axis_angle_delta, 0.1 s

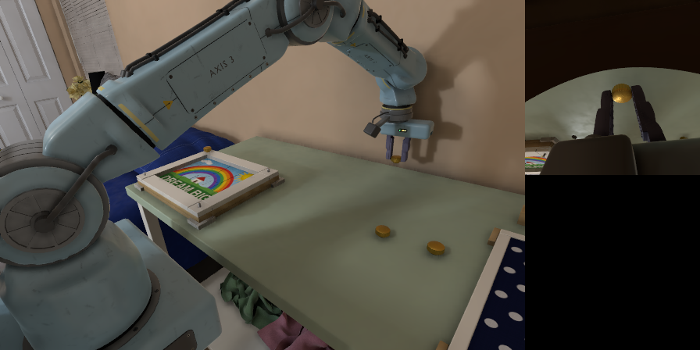R 721 -109 55, 0 0 -100, 10 -100 0, 23. Base. Camera 46 -381 341, 60 67 -42, 71 -70 -10

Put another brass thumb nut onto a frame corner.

position: -3.0 2.9 2.5; rotation: -0.03 0.01 1.00 15.5; gripper: 1.5
